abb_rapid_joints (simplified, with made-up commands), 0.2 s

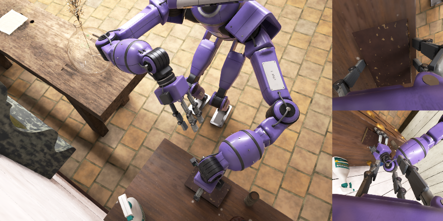R joints 119 44 -46 101 82 -73 67, 605 186 316, 28 67 -69, -38 73 57, 44. L joints 93 70 -52 76 -98 90 -66, 699 318 12, 2 -1 -100, -100 6 -2, 128. Torso joints 297. Camera 952 400 1210, -34 -31 -89, -54 84 -8
T_ROB_R: MoveAbsJ [118.8,43.7,-45.7,101.1,82.4,-73.0,67.2], v10, fine, tool0;
T_ROB_R: g_MoveTo 44.1;
T_ROB_L: MoveAbsJ [93.0,69.7,-52.0,76.1,-97.9,90.0,-66.4], v10, fine, tool0;
T_ROB_L: g_MoveTo 128.0;
Set_torso [296.5];

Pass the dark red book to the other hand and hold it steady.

T_ROB_L: MoveAbsJ [93.0,69.7,-52.0,76.1,-98.0,89.9,-66.4], v10, fine, tool0;
